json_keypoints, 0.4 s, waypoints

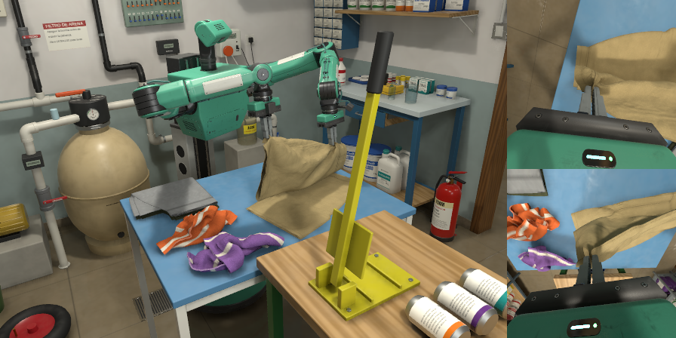R 594 -231 1117, 13 -2 -99, 17 99 0, 5. L 653 104 998, 15 -2 -99, -17 -99 -1, 4. Base. Camera 1472 -1247 1586, -63 67 -41, 74 67 -5
{"right": {"points": [577.4, -228.0, 1235.6, 591.5, -242.8, 1116.7, 595.6, -218.5, 1116.7]}, "left": {"points": [635.2, 106.2, 1116.2, 650.6, 92.6, 997.4, 654.6, 116.0, 997.6]}, "base": [0.0, 0.0, 0.000]}

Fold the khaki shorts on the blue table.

{"right": {"points": [577.2, -228.0, 1235.6, 591.7, -240.4, 1116.7, 595.1, -220.7, 1116.8]}, "left": {"points": [634.9, 106.3, 1116.5, 650.7, 94.6, 997.7, 654.0, 114.3, 997.9]}}
